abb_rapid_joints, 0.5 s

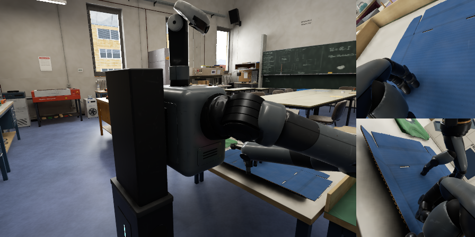R joints 51 57 -84 130 21 -57 68, 441 -13 837, -1 1 -100, 83 56 0, 4, tips 18 20 110, 24 36 73, 6 44 75, -13 40 67. L joints 41 43 -54 99 51 -52 11, 601 66 819, 1 1 -100, -69 72 0, 65, tips 16 -7 124, 27 -89 125, 6 -89 124, -16 -89 121. Torso joints 638. Base. Camera -327 -503 1292, 58 79 -22, 80 -59 -2
T_ROB_R: MoveAbsJ [51.0,56.6,-84.1,129.7,20.9,-57.2,67.6], vmax, fine, tool0;
T_ROB_R: g_MoveTo 3.6;
T_ROB_R: Set_thumb [18.2,19.8,109.7];
T_ROB_R: Set_index [23.9,35.8,72.5];
T_ROB_R: Set_middle [5.6,44.1,75.2];
T_ROB_R: Set_ring [-13.1,40.1,66.9];
T_ROB_L: MoveAbsJ [40.7,43.1,-54.3,98.5,50.8,-51.9,10.8], vmax, fine, tool0;
T_ROB_L: g_MoveTo 65.0;
T_ROB_L: Set_thumb [15.6,-7.4,123.9];
T_ROB_L: Set_index [27.4,-89.0,124.7];
T_ROB_L: Set_middle [5.6,-88.8,124.1];
T_ROB_L: Set_ring [-16.4,-89.1,121.0];
Set_torso [637.8];
Set_base [0.0,0.0,0.0];

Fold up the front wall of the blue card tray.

T_ROB_R: MoveAbsJ [51.7,56.5,-83.8,129.5,21.9,-57.3,67.2], vmax, fine, tool0;
T_ROB_R: g_MoveTo 0.9;
T_ROB_R: Set_thumb [16.9,22.4,107.3];
T_ROB_R: Set_index [23.8,35.4,73.0];
T_ROB_R: Set_middle [5.6,44.3,75.1];
T_ROB_R: Set_ring [-13.0,40.1,66.1];
T_ROB_L: MoveAbsJ [40.3,43.0,-54.6,98.0,50.9,-51.5,10.4], vmax, fine, tool0;
T_ROB_L: g_MoveTo 65.5;
T_ROB_L: Set_thumb [16.4,-5.8,124.0];
T_ROB_L: Set_index [26.9,-87.5,124.7];
T_ROB_L: Set_middle [5.6,-88.1,124.4];
T_ROB_L: Set_ring [-16.6,-88.9,121.1];
